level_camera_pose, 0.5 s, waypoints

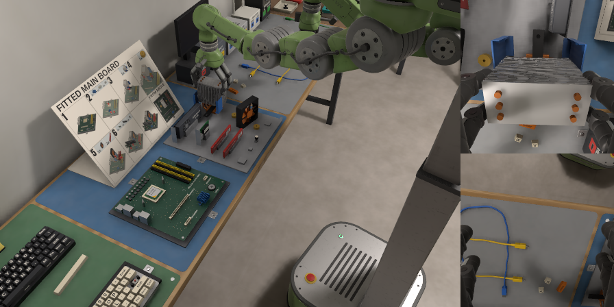R 264 747 1323, 0 100 0, -32 0 -95, 126, tips 18 -74 147, 18 74 147, -18 74 147, -18 -74 147. L -81 820 1212, 0 100 0, -91 0 41, 88, tips 18 52 147, 18 -51 147, -18 -52 147, -18 52 147. Base. Camera 930, -1 69 72, 100 2 0
R566687581500600500468500405126t500500500i500500500m500500500r500500500 L480705553500600500409500541088t500500500i500500500m500500500r500500500 B500500500

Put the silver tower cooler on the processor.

R566687581500600500467500406126 L480693553500600500409500542073t500456491i500567476m500567476r500433475
